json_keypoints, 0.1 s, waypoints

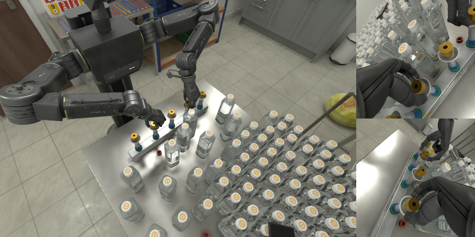R 448 -42 169, -3 -16 -99, 24 96 -16, 36, tips 13 15 104, 20 64 105, 5 63 105, -8 34 55, -18 33 50. L 447 157 168, -15 4 -99, -96 23 16, 36, tips 13 -15 105, 20 -64 105, 5 -63 106, -9 -34 55, -18 -33 49. Base. Camera 831 -242 823, -43 38 -82, 64 77 3
{"right": {"points": [452.4, -22.7, 287.6, 441.8, -68.5, 173.8, 455.0, -15.1, 164.7], "thumb": [12.8, 15.1, 104.4], "index": [20.0, 63.8, 105.4], "middle": [5.3, 63.3, 104.8], "ring": [-8.2, 33.8, 55.0], "little": [-17.6, 32.5, 49.6]}, "left": {"points": [465.8, 152.7, 287.0, 420.6, 163.7, 172.9, 474.1, 150.8, 164.1], "thumb": [13.0, -15.2, 104.5], "index": [19.7, -63.8, 105.3], "middle": [4.9, -63.4, 105.5], "ring": [-8.6, -34.0, 55.0], "little": [-18.2, -33.1, 49.4]}, "base": [0.0, 0.0, 0.000]}

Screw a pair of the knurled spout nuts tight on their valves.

{"right": {"points": [441.1, -26.3, 288.0, 460.4, -67.4, 173.4, 436.4, -16.3, 165.2], "thumb": [12.1, 14.3, 104.5], "index": [19.9, 63.8, 105.4], "ring": [-8.3, 33.8, 53.6], "little": [-17.7, 32.5, 50.3]}, "left": {"points": [465.5, 164.3, 287.4, 424.4, 144.7, 172.9, 474.7, 168.6, 164.6], "thumb": [12.7, -15.5, 104.5], "index": [19.8, -64.4, 105.0], "ring": [-8.7, -34.0, 53.5], "little": [-17.8, -33.3, 48.3]}, "base": [0.0, 0.5, 0.000]}
